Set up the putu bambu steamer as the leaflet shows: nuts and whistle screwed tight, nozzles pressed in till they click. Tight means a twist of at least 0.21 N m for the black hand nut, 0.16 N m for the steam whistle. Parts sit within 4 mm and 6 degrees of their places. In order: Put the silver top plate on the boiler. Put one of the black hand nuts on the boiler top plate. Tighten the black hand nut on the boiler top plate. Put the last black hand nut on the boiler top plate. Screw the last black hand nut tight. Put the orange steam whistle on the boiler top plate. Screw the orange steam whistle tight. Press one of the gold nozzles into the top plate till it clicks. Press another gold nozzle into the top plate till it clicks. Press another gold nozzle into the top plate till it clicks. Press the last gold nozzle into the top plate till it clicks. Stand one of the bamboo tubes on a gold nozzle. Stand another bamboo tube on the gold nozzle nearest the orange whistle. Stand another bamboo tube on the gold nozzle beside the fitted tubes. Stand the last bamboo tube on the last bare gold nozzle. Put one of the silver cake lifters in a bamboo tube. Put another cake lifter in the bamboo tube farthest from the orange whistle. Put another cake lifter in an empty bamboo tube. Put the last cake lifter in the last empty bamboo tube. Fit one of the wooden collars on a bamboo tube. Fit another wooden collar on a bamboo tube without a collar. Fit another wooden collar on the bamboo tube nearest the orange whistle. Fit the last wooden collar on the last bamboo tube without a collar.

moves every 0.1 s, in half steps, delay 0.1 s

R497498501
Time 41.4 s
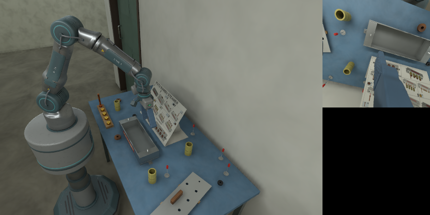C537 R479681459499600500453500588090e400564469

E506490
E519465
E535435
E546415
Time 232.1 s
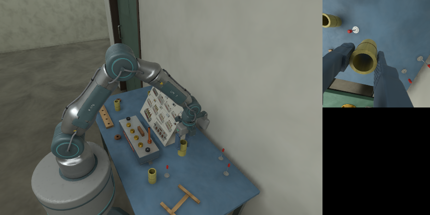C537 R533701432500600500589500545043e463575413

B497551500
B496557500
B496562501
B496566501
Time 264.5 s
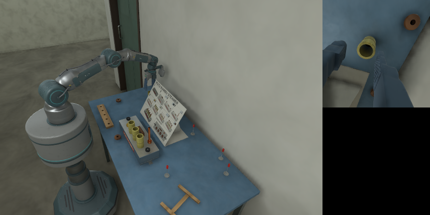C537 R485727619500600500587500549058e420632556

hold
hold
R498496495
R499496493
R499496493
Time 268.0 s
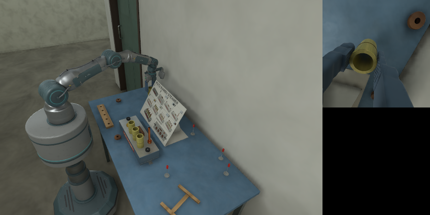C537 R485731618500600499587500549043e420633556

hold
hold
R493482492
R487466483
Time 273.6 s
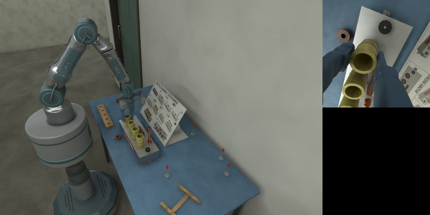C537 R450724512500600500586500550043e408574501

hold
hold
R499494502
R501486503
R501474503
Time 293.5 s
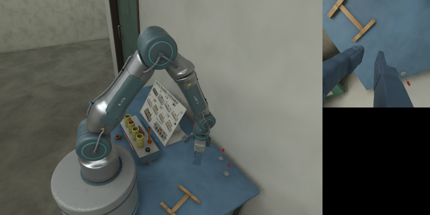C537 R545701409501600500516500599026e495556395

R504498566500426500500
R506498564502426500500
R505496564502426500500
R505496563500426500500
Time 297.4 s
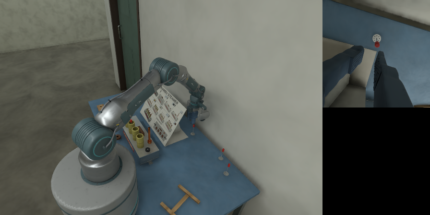C537 R556726504500600500544500410026e503602449

R498496495
hold
hold
R504498497
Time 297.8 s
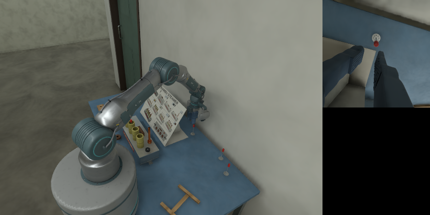C537 R556725503500600500544500410026e503602449

R506498496
R508498497
R509502495
R506512496
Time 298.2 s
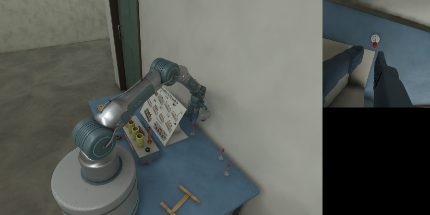C537 R557726503500600500544500410026e503603449

R504524497
R501536498
R497542496
R499530497
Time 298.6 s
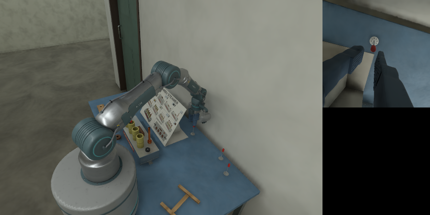C537 R558731503500600499544500410026e505607450

R499518497
R498508499
R495504502
R496500503
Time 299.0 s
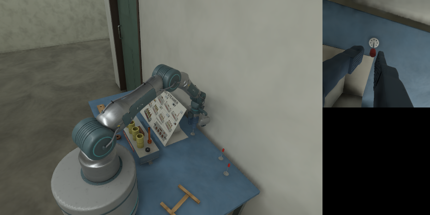C537 R558737503500600500544500410026e506611451

hold
hold
R499496497502500501474
hold
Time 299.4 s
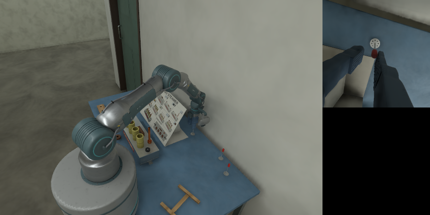C537 R558737504500600500544500410026e505612451

hold
hold
hold
hold
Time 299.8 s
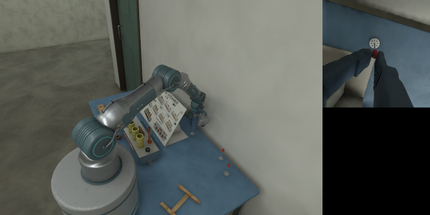C537 R558737504500600500544500410010e506612451

hold
R497490496
R497480496
R499462497
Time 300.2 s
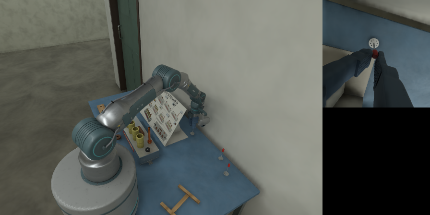C537 R557737504500600500544500410010e505611451

R499448497
R499450497
R499464497
R499480497
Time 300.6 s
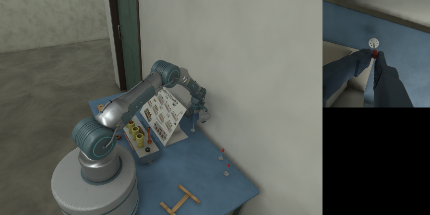C537 R557728504500600500544500410010e504605449

hold
hold
hold
R499482497
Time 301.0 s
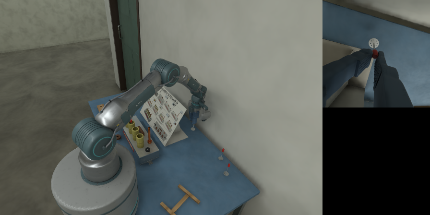C537 R557726504500600500544500410010e504603449

R499464497
R499438497
R497420496
R497410496
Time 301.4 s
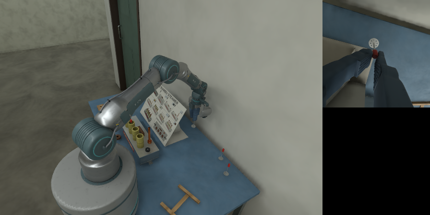C537 R558717504500600500544500410010e502599448

R499408497
R499408497
R499408497
R495408497
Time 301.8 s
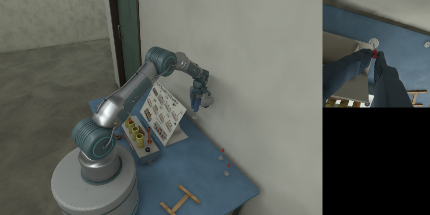C537 R557698504500600500544500410010e499588444

R488408501
R470408507
R450412516
R432418520
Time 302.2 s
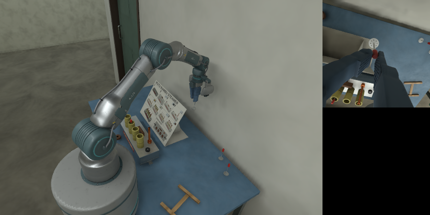C537 R553679506500600500544500410010e494579441

R420430523
R408450524
R401468525
R396484523
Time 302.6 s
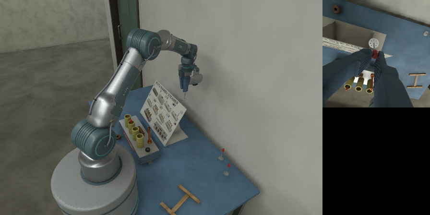C537 R536666511500600500544500410010e482569440

R392494516
R390496511
R391496509
R391496505
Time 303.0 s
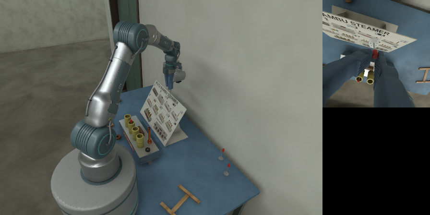C537 R513665515501600500544500410010e471562439

R389498499
R389500495
R391506491499498502500
R395520487
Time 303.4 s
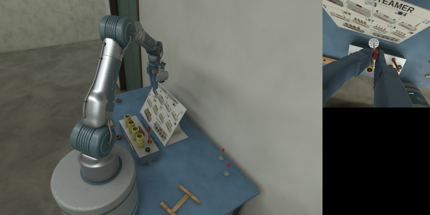C537 R489665516501600500544500410010e459556437

R399536483
R404550481
R410556480
R413560477
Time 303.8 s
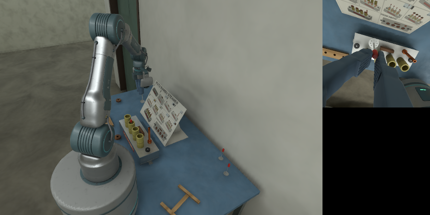C537 R468674513500600500545499411010e451554437

R415560473
R419560473
R428556473
R448540479
